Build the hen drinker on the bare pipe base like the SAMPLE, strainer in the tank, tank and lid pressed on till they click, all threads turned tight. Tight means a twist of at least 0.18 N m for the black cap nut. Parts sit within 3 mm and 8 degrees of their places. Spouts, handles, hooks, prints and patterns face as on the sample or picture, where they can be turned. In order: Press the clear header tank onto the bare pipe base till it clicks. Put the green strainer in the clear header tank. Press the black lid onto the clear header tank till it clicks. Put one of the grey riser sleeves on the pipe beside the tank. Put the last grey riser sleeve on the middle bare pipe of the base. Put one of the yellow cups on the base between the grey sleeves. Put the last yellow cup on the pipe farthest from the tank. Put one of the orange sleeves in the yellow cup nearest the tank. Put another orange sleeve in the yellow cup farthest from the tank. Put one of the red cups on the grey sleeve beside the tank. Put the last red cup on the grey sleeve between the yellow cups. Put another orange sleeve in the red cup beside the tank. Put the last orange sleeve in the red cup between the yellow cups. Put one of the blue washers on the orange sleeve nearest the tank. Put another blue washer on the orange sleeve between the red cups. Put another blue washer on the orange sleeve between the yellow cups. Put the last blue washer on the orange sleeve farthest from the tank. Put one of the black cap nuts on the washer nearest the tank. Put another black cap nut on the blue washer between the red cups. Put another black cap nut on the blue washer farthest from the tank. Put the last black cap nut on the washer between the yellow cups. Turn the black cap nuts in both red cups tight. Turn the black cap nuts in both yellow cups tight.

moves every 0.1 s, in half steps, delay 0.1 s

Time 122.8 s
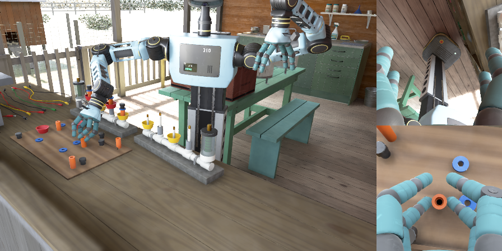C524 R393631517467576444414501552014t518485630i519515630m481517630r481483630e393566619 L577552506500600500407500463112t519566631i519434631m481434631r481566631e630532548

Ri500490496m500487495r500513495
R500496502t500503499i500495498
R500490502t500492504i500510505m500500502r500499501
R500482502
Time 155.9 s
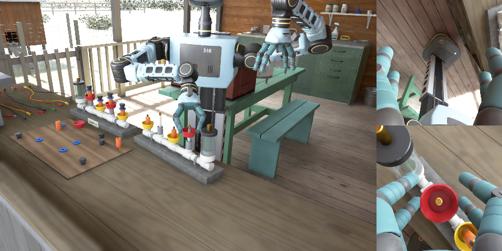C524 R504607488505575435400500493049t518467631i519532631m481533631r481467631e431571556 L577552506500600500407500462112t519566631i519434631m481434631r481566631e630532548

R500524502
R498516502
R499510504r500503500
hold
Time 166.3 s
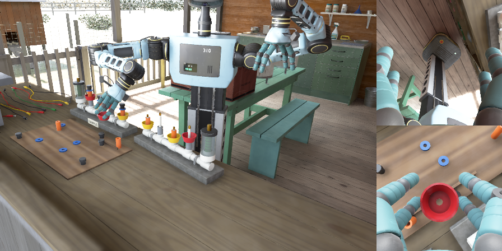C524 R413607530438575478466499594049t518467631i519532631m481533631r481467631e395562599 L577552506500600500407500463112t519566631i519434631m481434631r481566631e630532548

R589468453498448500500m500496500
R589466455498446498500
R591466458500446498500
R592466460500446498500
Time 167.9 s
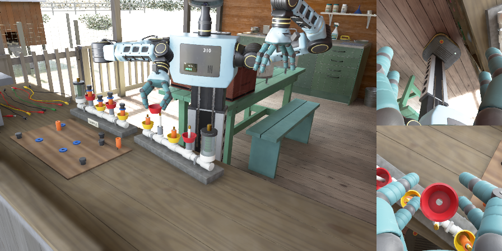C524 R472591507491576436401499513049t518467631i519532631m481533631r481467631e407555574 L577552506500600500407500462112t519566631i519434631m481434631r481566631e630532549

hold
hold
hold
hold
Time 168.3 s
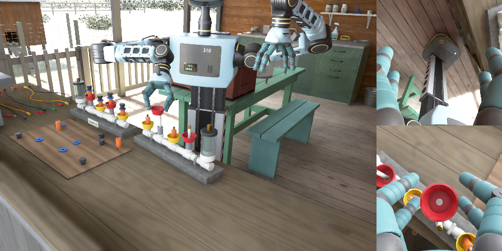C524 R473592507493575435401500511049t518467631i519532631m481533631r481467631e407556574 L577552506500600500407500463112t519566631i519434631m481434631r481566631e630532549

hold
hold
R497498504
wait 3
R500500512
R501500523r500504499
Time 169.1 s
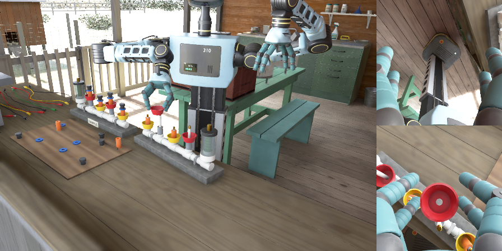C524 R473592507493575435401500511049t518467631i519532631m481533631r481467631e407556575 L577552506500600500407500462112t519566631i519434631m481434631r481566631e630532549

R502502537
R504502548
R504504550
R504504548m500495499
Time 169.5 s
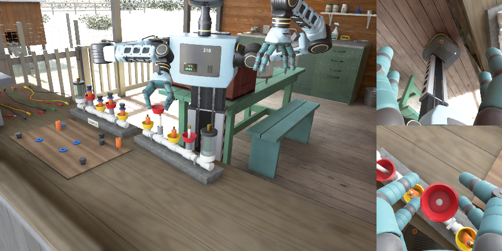C524 R473592512493575434401500511049t518467631i519532631m481533631r481467631e406556576 L577552506500600500407500463112t519566631i519434631m481434631r481566631e630532549

R502506537m500495500
R503508527
R501512516r500504500
R500516508
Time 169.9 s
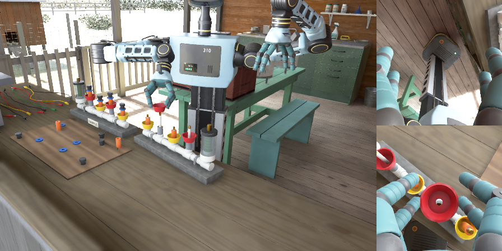C524 R474593518493575434401500511049t518467631i519532631m481533631r481467631e405556577 L577552506500600500407500462112t519566631i519434631m481434631r481566631e630532549

R499520504
R499522504m500496499
R499528504
R499536504
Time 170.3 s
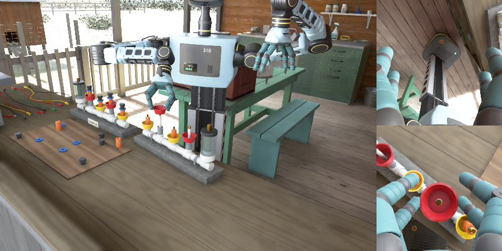C524 R474596518493575435401500511049t518467631i519532631m481533631r481467631e405558577 L577552506500600500407500463112t519566631i519434631m481434631r481566631e630532549

R499550504
R500556502
R500554502
R499544504
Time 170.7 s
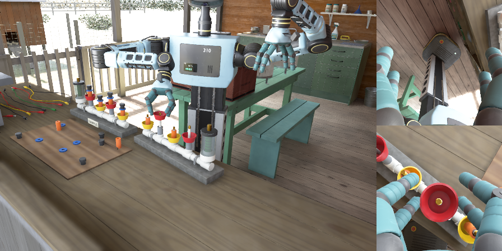C524 R474603519493575435401500511049t518467631i519532631m481533631r481467631e405561578 L577552506500600500407500463112t519566631i519434631m481434631r481566631e630532549

R499532504
R499524504
R500516502
R500512502
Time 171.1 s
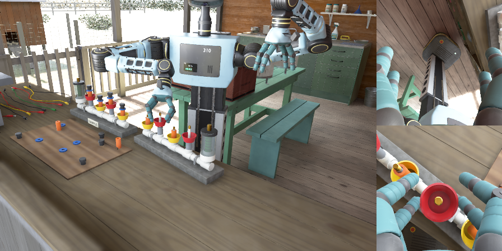C524 R474609519493575435401500511049t518467631i519532631m481533631r481467631e405564578 L577552506500600500407500463112t519566631i519434631m481434631r481566631e630532549

hold
hold
Rm500497500r500505500
hold
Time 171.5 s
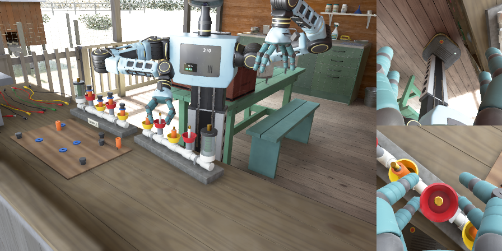C524 R474611519493575435401500511049t518467631i519532631m481532631r481467631e405565578 L577552506500600500407500462112t519566631i519434631m481434631r481566631e630532549

hold
Rt500490500i500510500m500507500r500494500
Rm500509500r500492500
Rt500492500m500510500r500490500
Rm500506500
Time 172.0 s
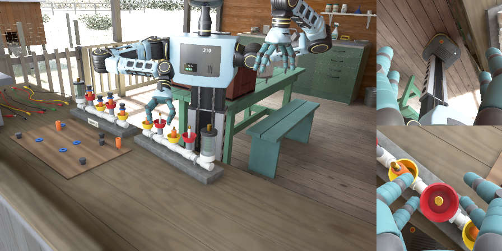C524 R474611518493575435401500511066t518458631i519541631m481540631r481461631e405565578 L577552506500600500407500462112t519566631i519434631m481434631r481566631e630532549

Rr500496500
hold
R500494502
R498484500500498500500
R496474489500496500500
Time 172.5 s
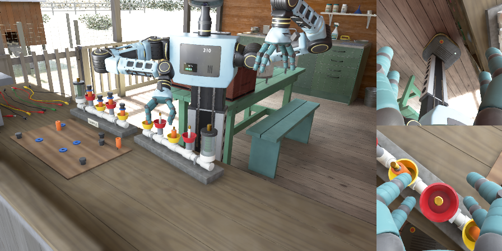C524 R474611518493575435401500511068t518458631i519542631m481542631r481458631e405565578 L577552506500600500407500463112t519566631i519434631m481434631r481566631e630532549

R494464472500490500500
R486466450500484498500
R477476432500474498500
R467492422500468498500
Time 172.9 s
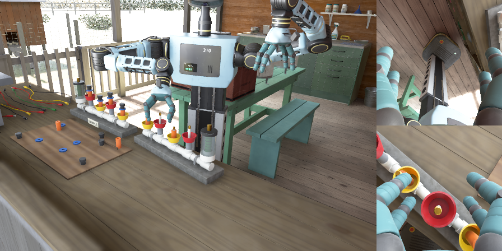C524 R473606515496576435400500506068t518458631i519542631m481542631r481458631e404563579 L577552506500600500407500462112t519566631i519434631m481434631r481566631e630532549

R456506419500460500500e479488532
R441516429498456500500
R428524442498454500500
R420530461498452498500
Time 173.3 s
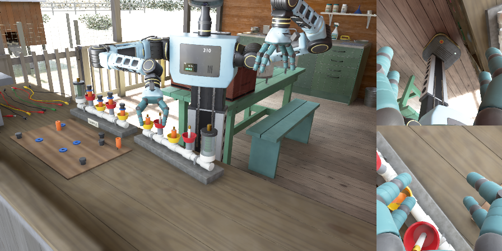C524 R468606502508576436401500487068t518458631i519542631m481542631r481458631e401561583 L577552506500600500407500462112t519566631i519434631m481434631r481566631e630532549

R412536480498452498500
R410538502498454498500
R412536520496454499500
R415534537496456499500
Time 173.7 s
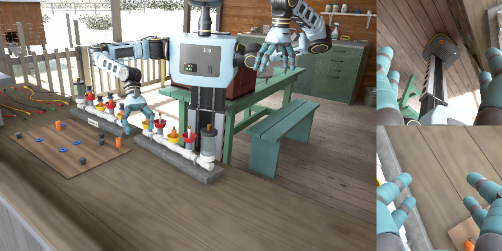C524 R455612497525577441408501462068t518458631i519542631m481542631r481458631e397561592 L577552506500600500407500463112t519566631i519434631m481434631r481566631e630532549

R422532551496458499500
R426530560498460500500
R433528568498460500500
R441526567500464500500
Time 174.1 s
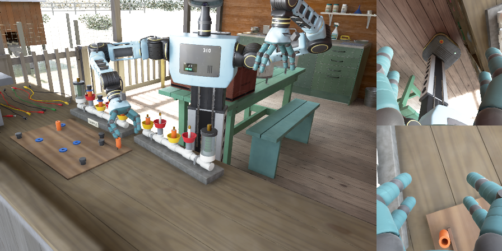C524 R441618505540576448420500439068t518458631i519542631m481542631r481458631e394562606 L577552506500600500407500462112t519566631i519434631m481434631r481566631e630532549

R452524564500468500500
R464518554500476500500
R475512540500482500500
R486508526500488500500
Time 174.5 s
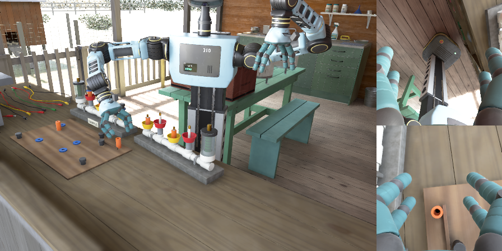C524 R434622514547575454430500428068t518458631i519542631m481542631r481458631e393563612 L577552506500600500407500462112t519566631i519434631m481434631r481566631e630532549

R493502515
hold
R499500504
hold
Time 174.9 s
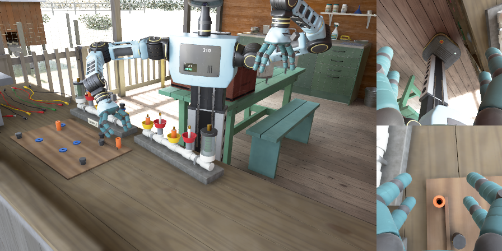C524 R432623517550575457434500425068t518458631i519542631m481542631r481458631e393563614 L577552506500600500407500462112t519566631i519434631m481434631r481566631e630532549

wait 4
R502498500
hold
hold
hold
R502520502t500506500i500494500m500494500r500505500
R502540502t500512500i500488500m500488500r500511500
R502548502t500512500i500488500r500511500
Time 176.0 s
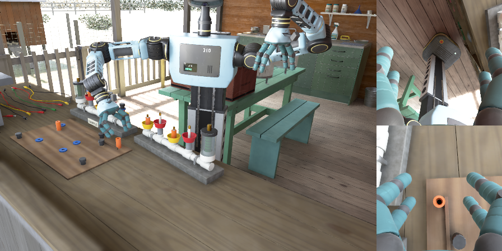C524 R432623517549576457434500425067t518458631i519542631m481542631r481458631e393563614 L577552506500600500407500463112t519566631i519434631m481434631r481566631e630532549

R502542500t500512500i500488500m500488500r500512500
R502528502t500512500i500488500m500488500r500512500
R502514502t500512500i500488500m500488500r500513500
Rt500510500i500489500m500488500r500513500
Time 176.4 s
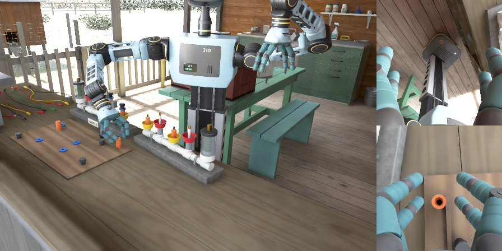C524 R433630517550575457434500425033t518476631i519526631m481526631r481473632e393565613 L577552506500600500407500462112t519566631i519434631m481434631r481566631e630532549

Rt500503499i500495499m500494498r500507498
Rt500503500i500496500m500495500r500505500
Rt500503499i500496498m500495498r500505498
Rt500507498i500490497m500489497r500511497
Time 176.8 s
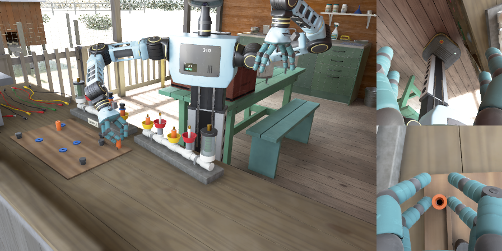C524 R433631517550575457434500425020t518482631i519518631m481518631r481482631e393565613 L577552506500600500407500463112t519566631i519434631m481434631r481566631e630532549

Rt500510496i500485494m500484493r500516493
Rm500485494
Rt500495503i500506503m500500501r500500501
R500490502t500492504r500499501
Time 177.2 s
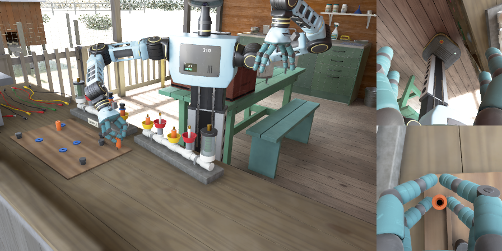C524 R433631517550575457434500425000t518492627i519506626m481516630r481485630e393565613 L577552506500600500407500462112t519566631i519434631m481434631r481566631e630532549

R500482502t500493503
R500470500
R502462500m500498500
R502464502
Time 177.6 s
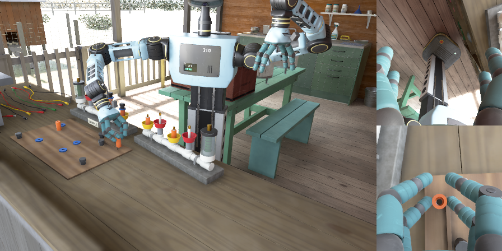C524 R433629517550575457434500425015t518484631i519515631m481518632r481483631e393564613 L577552506500600500407500463112t519566631i519434631m481434631r481566631e630532549

R502468502r500502500
Rm500497499
hold
Rr500502499
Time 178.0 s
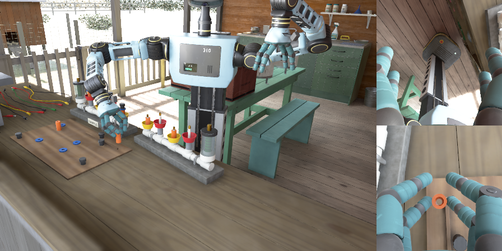C524 R433624517549576457434500425016t518484631i519516631m481517632r481483632e393563614 L577552506500600500407500463112t519566631i519434631m481434631r481566631e630532549

Rr500503499
Rm500497499
Rr500503499
R502498500
R511492496500504500500
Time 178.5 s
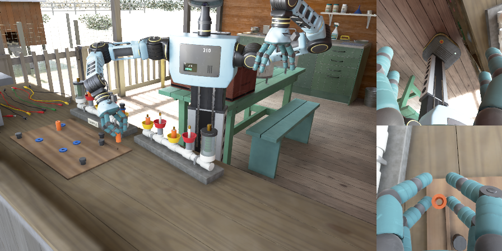C524 R433623517549576457434500425016t518484631i519516631m481517632r481483632e393563614 L577552506500600500407500463112t519566631i519434631m481434631r481566631e630532549

R525484489500506500500m500497498r500504498
R547472479500514500500e501492478
R570460470500518500500e501488465
R590450460500524500500
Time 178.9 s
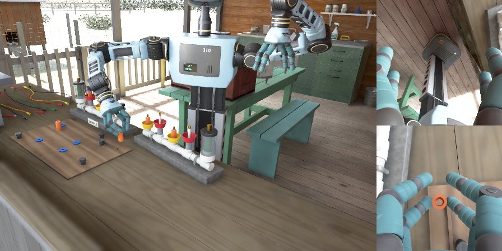C524 R437621514548576455431500428016t518484631i519516631m481517631r481484631e393563613 L577552506500600500407500463112t519566631i519434631m481434631r481566631e630532549

R606442453500528500500m500496499
R613436448500530500500
R616434444498532500500
R616434444498534500500
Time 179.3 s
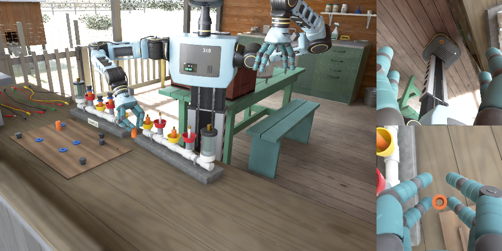C524 R453612507540576449421500438016t518484631i519516631m481517631r481484631e394561603 L577552506500600500407500463112t519566631i519434631m481434631r481566631e630532549

R618432445498534500500m500495499
R617432447498534500500e551474382
R617432447498532500500r500504500e564470381
R615432446498532500500e576466383
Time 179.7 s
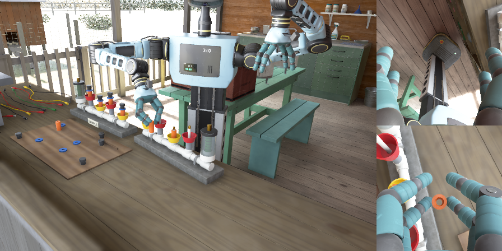C524 R474601496529576442411500455016t518484631i519516631m481516631r481483631e402557581 L577552506500600500407500463112t519566631i519434631m481434631r481566631e630532549

R615434446498532500500e589464386
R617436447498534500500r500505499
R617440449498534500500
R608452453498530500500r500505498
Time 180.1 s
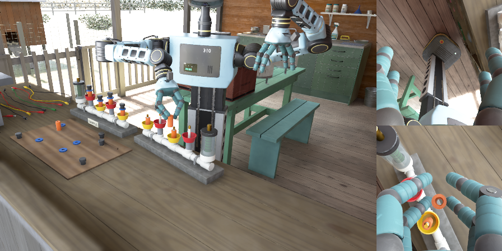C524 R490592488520576438405500469016t518484631i519516631m481516631r481483632e413552568 L577552506500600500407500463112t519566631i519434631m481434631r481566631e630532549

R590464460498524500500m500495499
R565484473498518500500
R540500484498512498500r500505498
R520506494
